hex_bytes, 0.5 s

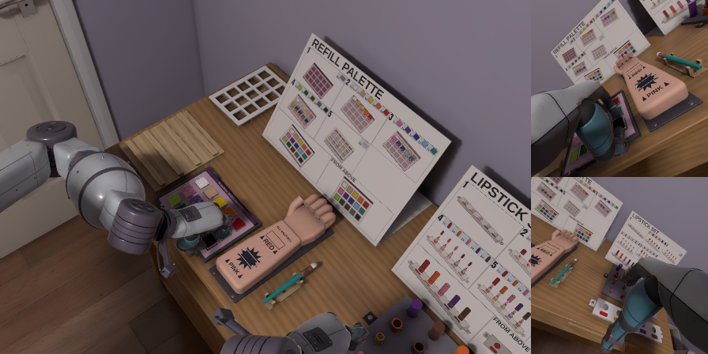R 79 902 286, 0 100 0, 83 0 55, 119, tips 21 -14 152, 30 130 154, 6 130 155. L -126 1068 607, 6 99 15, -78 14 -61, 11, tips 24 -35 133, 26 -78 135, 9 -55 82. Camera 1083, 0 81 59, 100 0 0

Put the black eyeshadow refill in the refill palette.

80180080080080080000080080080080080080080080080083F8407FE7E8806802FFF800800800800800800800800800
